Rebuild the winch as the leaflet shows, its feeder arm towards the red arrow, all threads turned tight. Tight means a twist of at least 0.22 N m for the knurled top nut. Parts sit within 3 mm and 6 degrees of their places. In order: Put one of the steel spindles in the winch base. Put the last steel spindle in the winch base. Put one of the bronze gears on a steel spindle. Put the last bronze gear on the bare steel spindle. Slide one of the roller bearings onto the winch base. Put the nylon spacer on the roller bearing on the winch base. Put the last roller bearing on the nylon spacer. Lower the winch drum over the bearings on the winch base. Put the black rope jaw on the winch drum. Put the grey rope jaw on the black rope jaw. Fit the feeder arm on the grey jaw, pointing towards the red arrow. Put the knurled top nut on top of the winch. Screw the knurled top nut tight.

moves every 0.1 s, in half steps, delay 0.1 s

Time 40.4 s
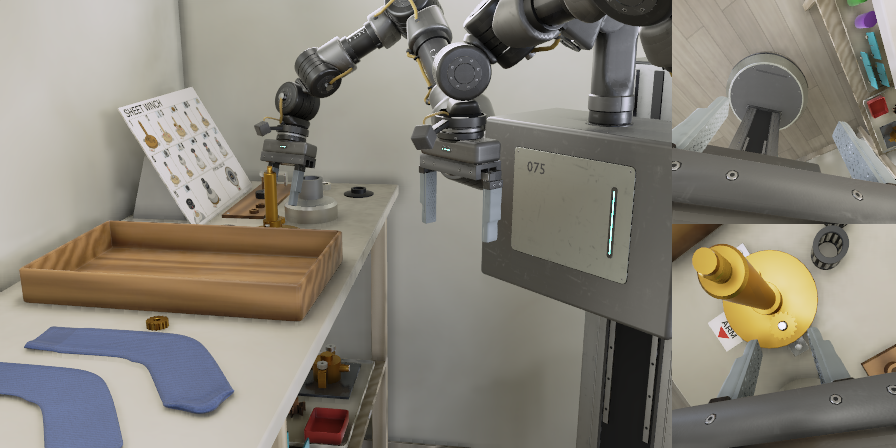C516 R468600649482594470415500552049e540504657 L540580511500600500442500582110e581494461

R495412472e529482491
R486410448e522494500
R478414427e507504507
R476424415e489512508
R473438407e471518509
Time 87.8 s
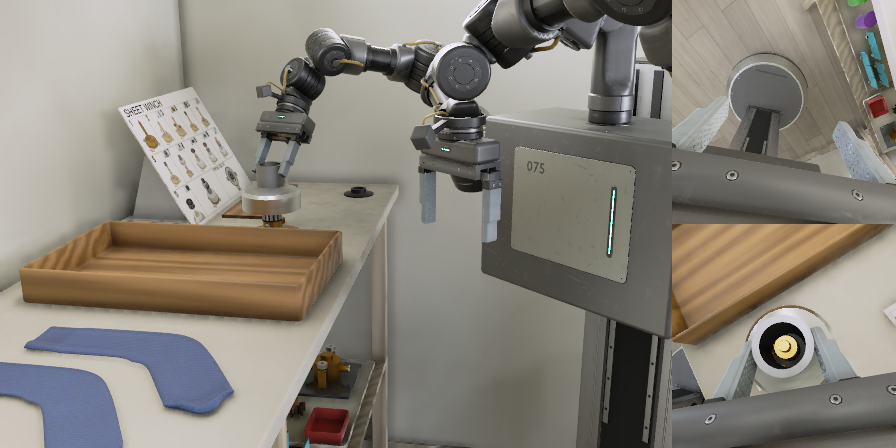C516 R463586635468580449415500553056e549538679 L540580511500600500442500582110e581494461

R502524500
R502534500
R502542500
R502542502
R502530500
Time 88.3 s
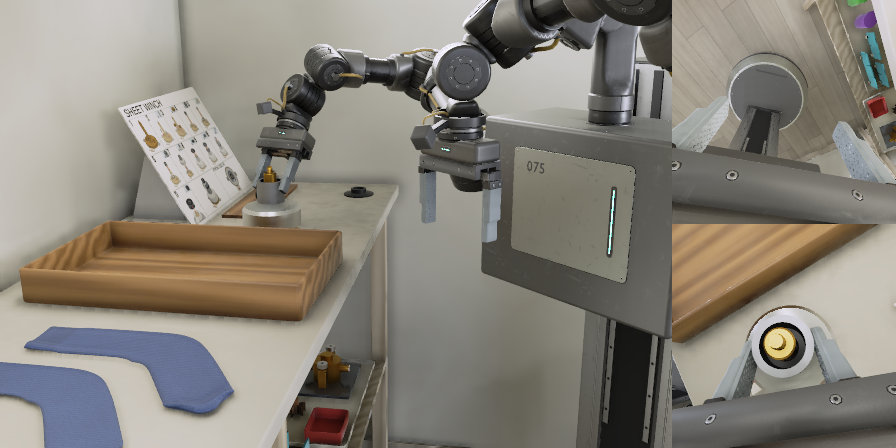C516 R463594635468580449415500553056e549541680 L540580511500600500442500582110e581494461

R502518500
R504514499
R504522499
R502526500
R502530500
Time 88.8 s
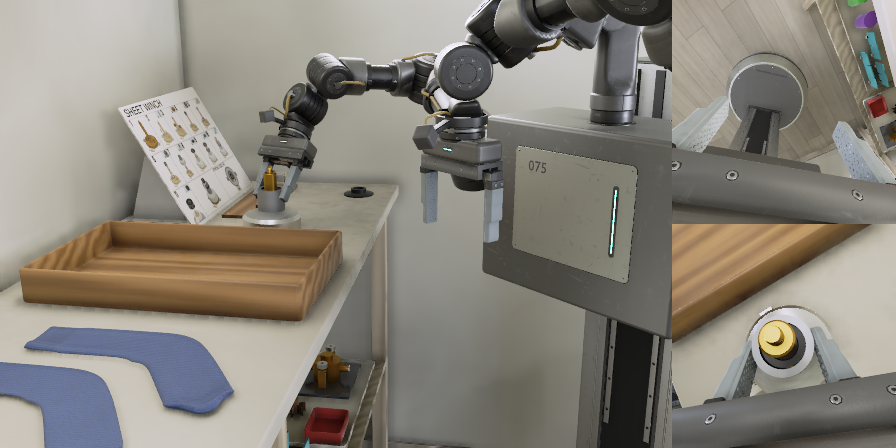C516 R463598635466579449415498553056e550544681 L541580510500600500442500582110e580494461

hold
hold
R502516500
R502508500
R502504500
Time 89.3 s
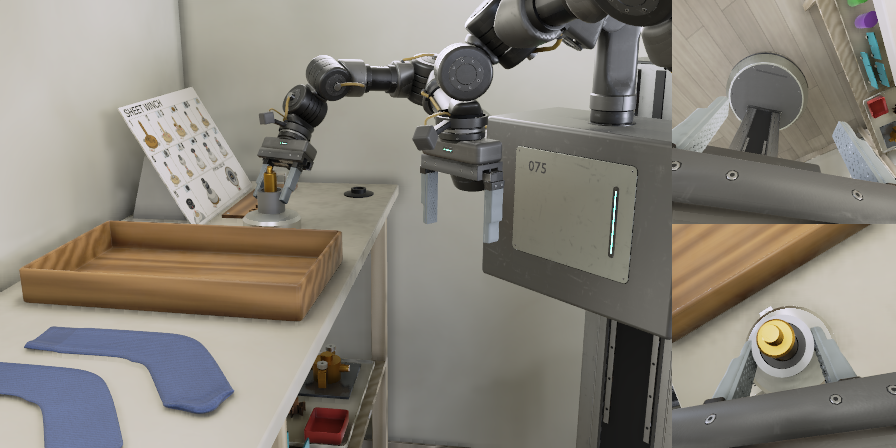C516 R463598635467579448415499553056e550544681 L541580511500600500442500582110e580494461

R502500500
R502498500
hold
hold
R502496500500500500500
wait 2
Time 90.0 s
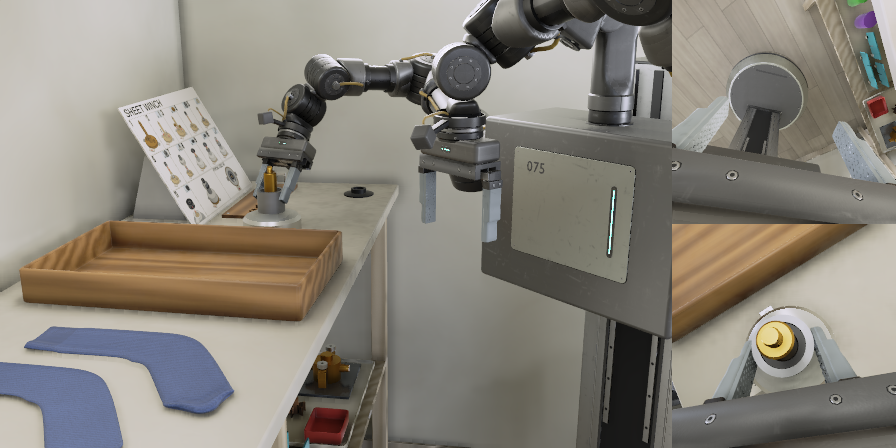C516 R463598635468580449415500553056e549544681 L540580511500600500442500582110e581494461

hold
R502498500500500500510
R502500500500500500507
hold
R500500500
R503496504500500500512
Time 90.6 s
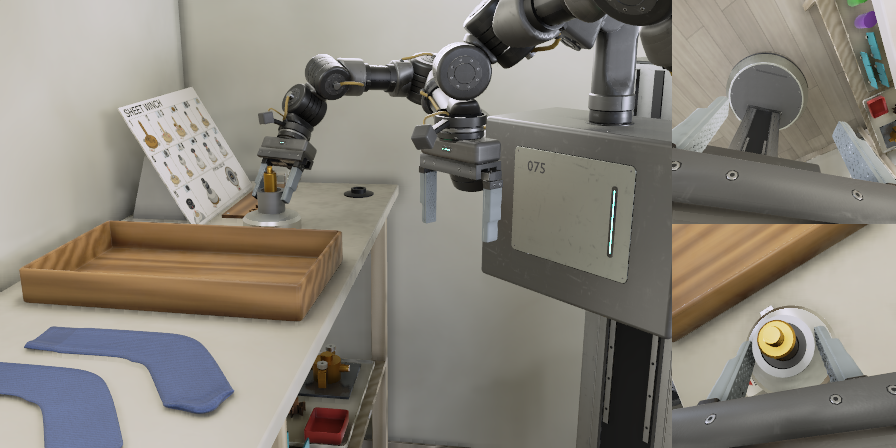C516 R463598635468580449415500553063e549544681 L540580511500600500442500582110e581494461

R508486513500500498500
R516470523
R523456535
R529454548502504500500
R536462565506512497500
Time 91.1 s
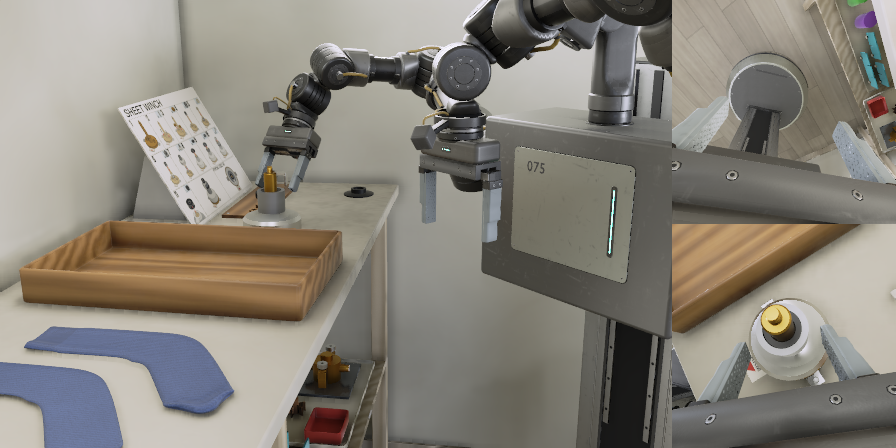C516 R467592640468580449415500553075e553540680 L540580511500600500442500582110e581494461

R541478582507522495480
R548496597511532492500
R552512606512536490500
R552520608512538488500
R553526610512538488500e543494492
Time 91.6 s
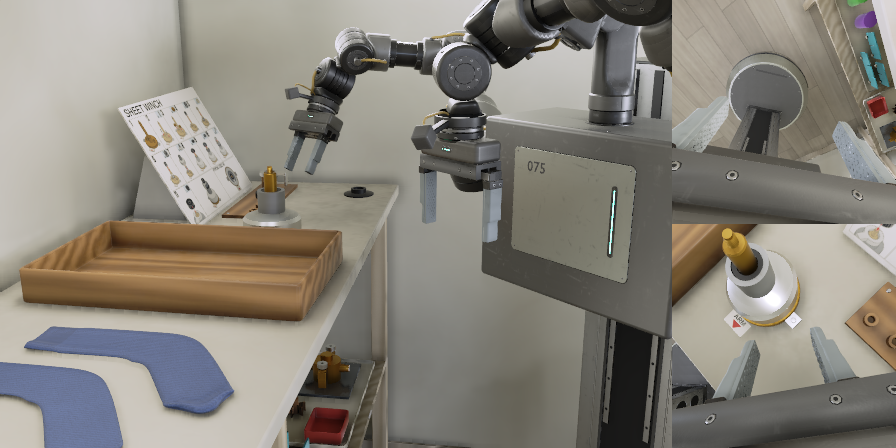C516 R479590665463586465432500574055e569532677 L540580511500600500442500582110e581494461

R555528610510540488500
R554530608510538486500
R554530606510538486500
R554530606509538484500
R556532606507540484500
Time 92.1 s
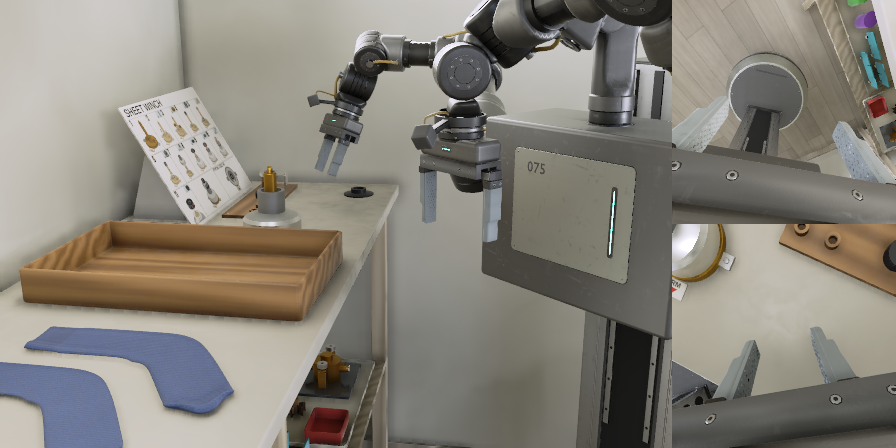C516 R493597693465592484460500592055e575531675 L540580511500600500442500582110e581494461

R556532606505538485500
R556534606505538485500
R554532604505538483500
R553532600503538483500
R547530589503532485500
